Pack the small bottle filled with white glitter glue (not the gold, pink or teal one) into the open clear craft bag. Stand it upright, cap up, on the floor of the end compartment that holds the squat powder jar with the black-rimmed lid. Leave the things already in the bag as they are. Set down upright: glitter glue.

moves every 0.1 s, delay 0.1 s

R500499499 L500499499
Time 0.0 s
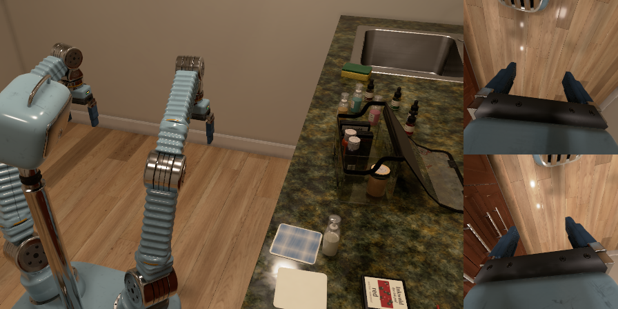C535 R470679530500600500404500530094e458659461 L373682560500600500404500529094e335661501

R500496499 L500496499
R500490499e500492501 L500490499e500492501
R500483499e500483500 L500482499e500483500
R500475499e500477501 L499475499e501477500
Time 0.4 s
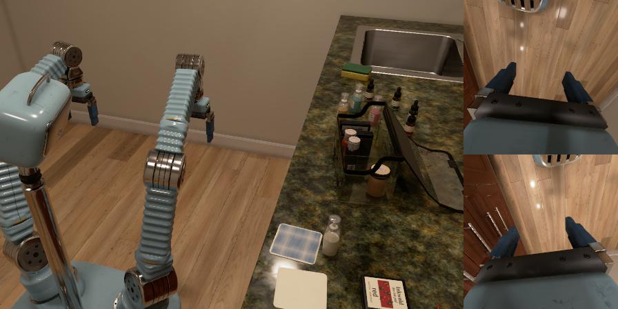C535 R470676530500600500404500530094e458656461 L373678560500600500404500529094e335658501

R499470499e498478505 L500470499e503477503
R499472500e498478504 L500472500e502478503
R500474500e499477502 L500475500e501477501
R500476499e500477500 L500476499e500477500
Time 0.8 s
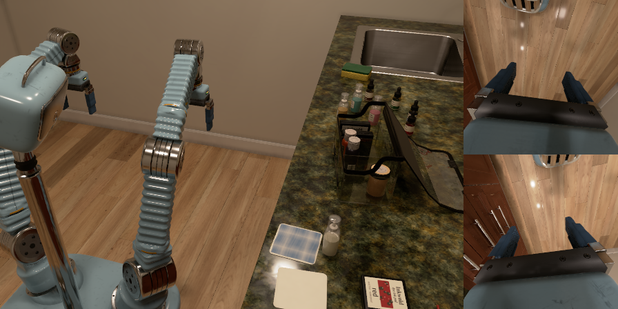C535 R470665530500600500404500530094e457647462 L373668560500600500404500529094e336649502

R500477499e500477500 L500476499e500477500
R500476499e500477500 L499476499e500477500
R500477499e500477500 L500477499e500477500
R500481499e502477497 L500481499e498477498
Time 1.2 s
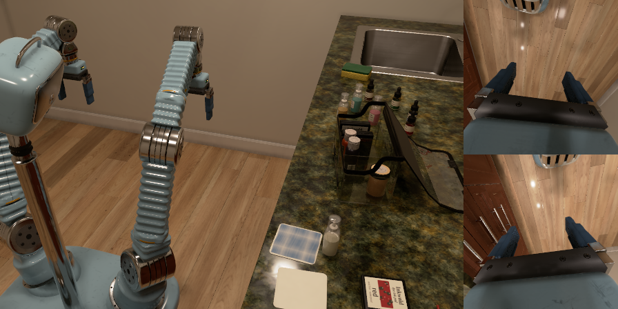C535 R470656530500600500404500530094e457638462 L373658560500600500404500530094e336640501

R499489499e502484496 L500489500e497484498
hold
hold
hold
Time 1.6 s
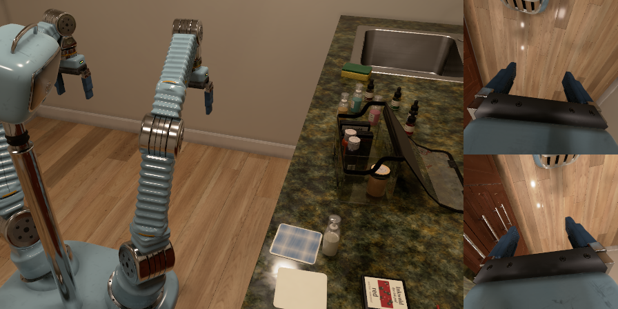C535 R470654530500600500404500530094e458633461 L373656560500600500404500529094e335635501

R500498499
hold
R503498497
R510498490502501499500
R520498480503502498500
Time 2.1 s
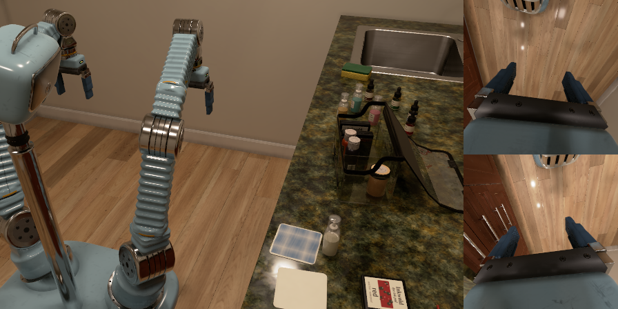C535 R471654529501600501405500530094e459633459 L373656560500600500404500529094e335635501

R531497468505504497500
R539496460506505497496
R543495454506506496500
R544495451506506496500
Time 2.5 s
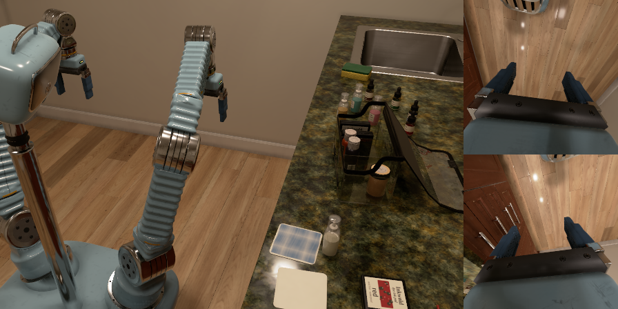C535 R486653514505600508407502536090e472635442 L373656560500600500404500529094e335635501

R543495450505507496500
R542494448505508497496
R540493446504509497500e520519460 L499499499
R538492445504509497500e504513461
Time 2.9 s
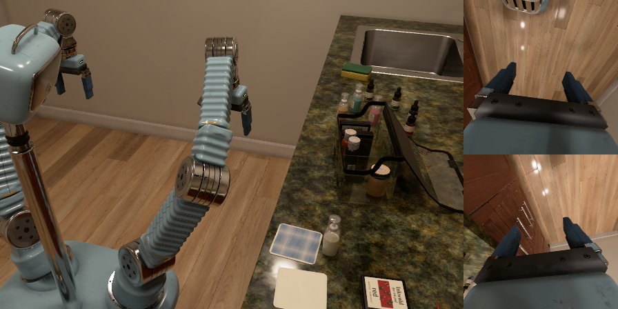C535 R503651494511598515411503546086e485643424 L373656560500600500404500529094e335635501

R535491444504510497500e490507462
R532490442503511497495e482503465
R529488441502512497500e477500470
R526487439502513498496e473498475
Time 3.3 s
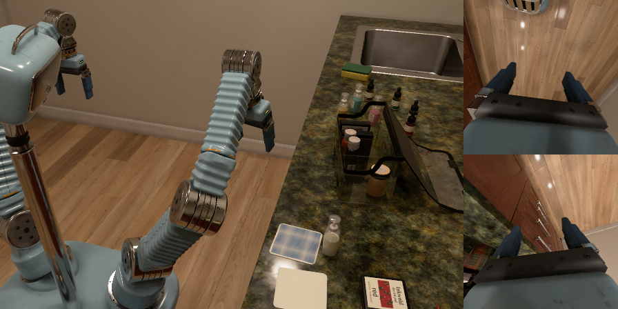C535 R516648472517597518419503558081e480646410 L373656560500600500404500529094e335636501

R522486437502515498500e469496480
R517485436502517498496e467494486
R513484435501520498500e465492492
R508483434502523498495e466491496
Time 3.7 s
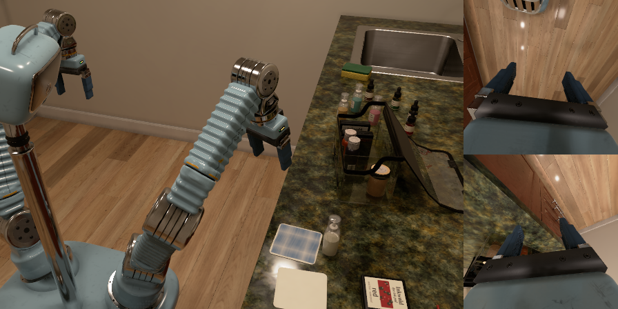C535 R524643446523596517435503576073e467644403 L373656560500600500404500529094e335636501

R503482434502527497500e469492498
R500481435503531495494e468493499
R499482437504536491500e459491503
R501484443504539486495e454492504
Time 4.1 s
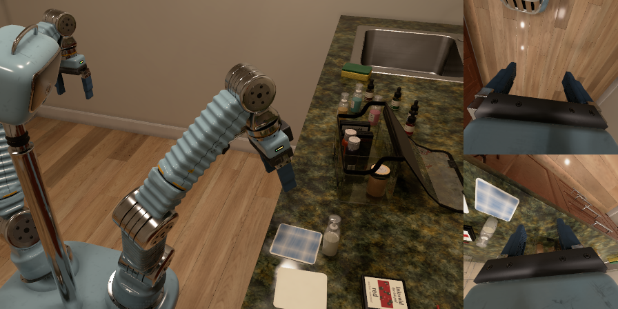C535 R525636420535593510470501596062e453641402 L373656560500600500404500529094e335636501

R507488452502540480500
R514491462500537476497
R520495471497533474500
R522497478495528475500
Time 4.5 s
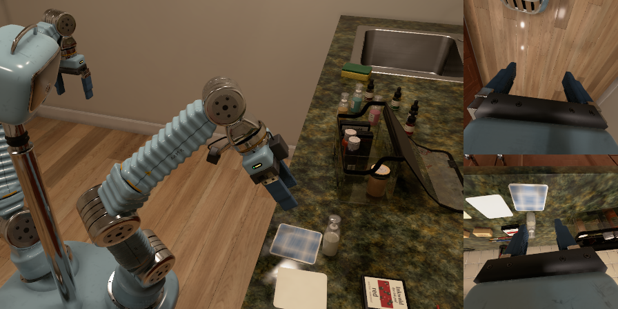C535 R530633404561578486522501598054e436641402 L373656560500600500404500529094e335636501

R520499486495520480500
R514500492496513486500
R508500496
R503499499499502497500
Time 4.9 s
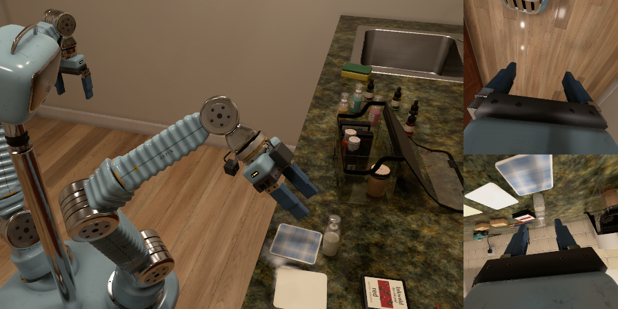C535 R536633400570563468542500591054e429640405 L373656560500600500404500529094e335635501

hold
R500499500500500500500
R500499500500500500495
R504502497
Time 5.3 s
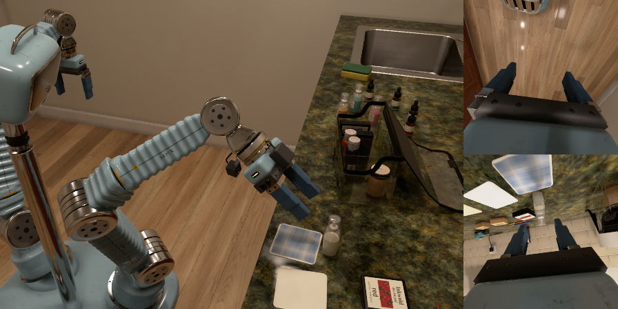C535 R536633400571563467542500591049e429640405 L373656560500600500404500529094e335635501

R511505494500500500495
R518509490500500500500
R523510489500500499495
R521509489
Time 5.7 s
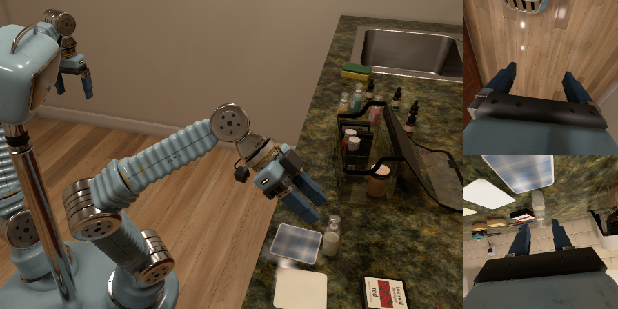C535 R542637397571562467542500591039e432640405 L373656560500600500404500529094e335636501

R518507491500500499497
R513505492
R510503493
R506501496
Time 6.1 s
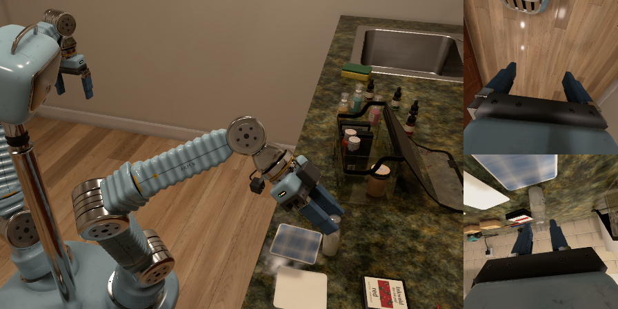C535 R549639394571562467542500591036e436639404 L373656560500600500404500529094e335636501

hold
R500499500
R500499500499500500495
hold
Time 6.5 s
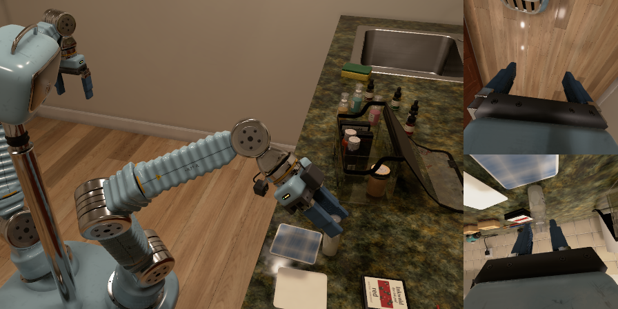C535 R549640393571562467542500591031e437639405 L373656560500600500404500529094e335635501

R499498499500500500495
hold
R499498499500500499495
hold
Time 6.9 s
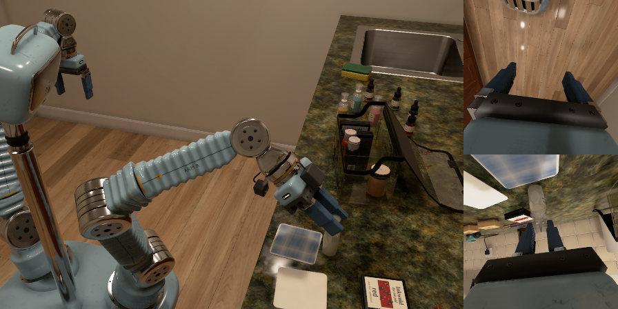C535 R549640393571562467542500591023e437639405 L373656560500600500404500529094e335635501

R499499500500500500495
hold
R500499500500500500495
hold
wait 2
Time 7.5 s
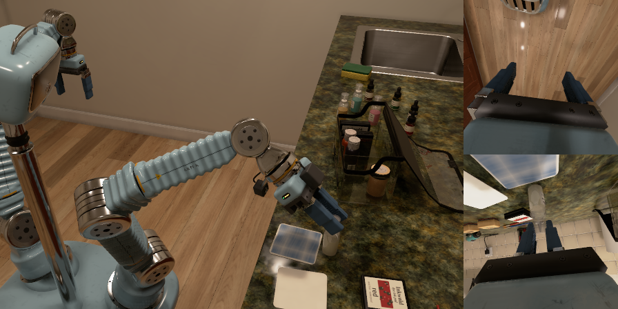C535 R549640393571561467542500591023e437639405 L373656560500600500404500529094e335635501

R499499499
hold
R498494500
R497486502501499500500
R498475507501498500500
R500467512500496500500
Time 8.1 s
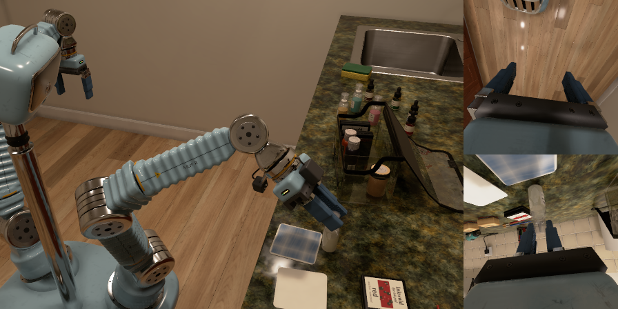C535 R549635394572562468541499591023e438639405 L373656560500600500404500529094e335636501

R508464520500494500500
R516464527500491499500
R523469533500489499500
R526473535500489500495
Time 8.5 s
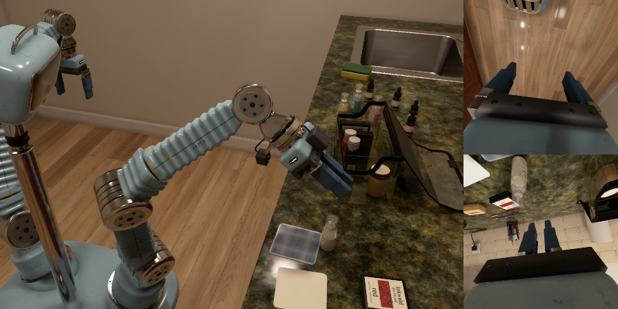C535 R554622405575562476530499595018e449637411 L373656560500600500404500529094e335635501

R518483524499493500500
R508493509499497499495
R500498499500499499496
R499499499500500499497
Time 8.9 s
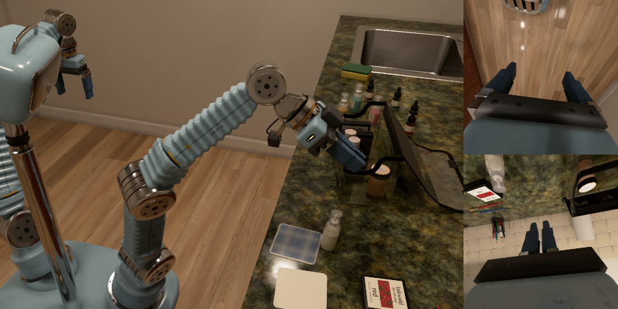C535 R559618411577562481524500597007e456636415 L373656560500600500404500529094e335636501

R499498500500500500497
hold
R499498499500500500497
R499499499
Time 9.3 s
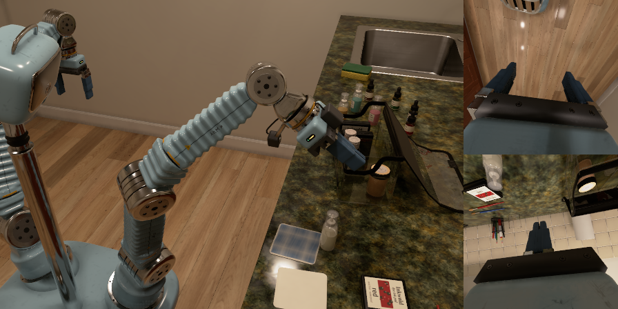C535 R559618411576562481524500597000e456636415 L373656560500600500404500529094e335635501

hold
R499498499500500500540
R498498497500500500540
R497499495500500500540
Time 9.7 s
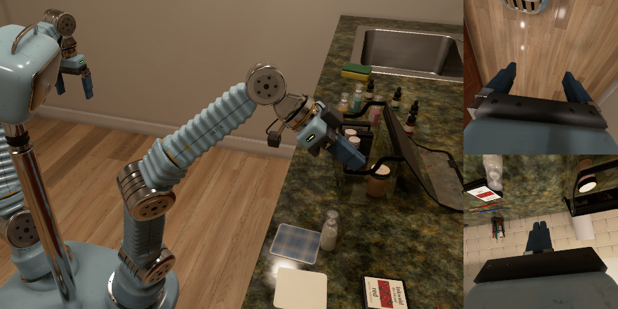C535 R559618411576561481524500597016e456636415 L373656560500600500404500529094e335635501

R495500492500500500537
R494500491
R490504488500502500500
R485509485500503500500
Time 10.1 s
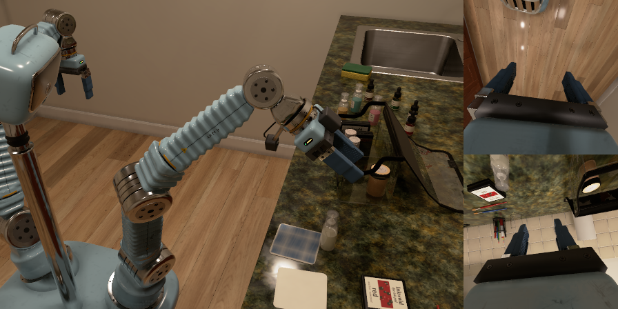C535 R557619407576562480525500597053e453636413 L373656560500600500404500529094e335635501

R480515483500504500500
R477521483501506500495
R478527486501507500500
R481531489500508500495
